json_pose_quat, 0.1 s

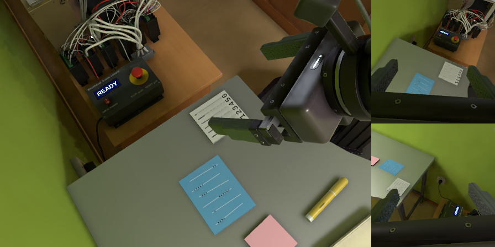R 403 -31 1197, 30 82 -49, 95 -21 22, 110. L 267 409 1171, 68 -21 -70, -33 -94 -4, 110. Camera 258 608 1516, 18 -36 -91, -96 -25 -9
{"right": {"position": [0.403, -0.031, 1.197], "rotation": [0.236, -0.639, -0.581, -0.446], "gripper": 0.110}, "left": {"position": [0.267, 0.409, 1.171], "rotation": [0.048, 0.909, -0.163, 0.381], "gripper": 0.110}}

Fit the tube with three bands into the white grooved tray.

{"right": {"position": [0.403, -0.032, 1.210], "rotation": [0.235, -0.639, -0.581, -0.447]}, "left": {"position": [0.267, 0.410, 1.183], "rotation": [0.048, 0.909, -0.163, 0.382]}}
